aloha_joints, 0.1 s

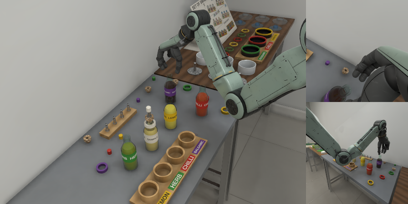R joints 20 30 104 13 -99 -15, 678 -155 177, 0 0 -100, 100 2 0, 53, tips 20 20 149, 30 92 150, 8 93 150, -14 48 80. Torso joints 666. Base. Camera -27 702 810, 56 -58 -59, -75 -66 -6
[0.354, 0.521, 1.820, 0.222, -1.727, -0.269, 0.46, 0.020, 0.020, 0.149, 0.030, 0.092, 0.150, 0.008, 0.093, 0.150, -0.014, 0.048, 0.080, 0.666, 0.000, 0.000, 0.000]

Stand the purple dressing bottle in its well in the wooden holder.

[0.355, 0.521, 1.821, 0.224, -1.728, -0.269, 0.39, 0.020, 0.026, 0.148, 0.030, 0.088, 0.149, 0.008, 0.088, 0.149, -0.014, 0.048, 0.080, 0.666, 0.000, 0.000, 0.000]
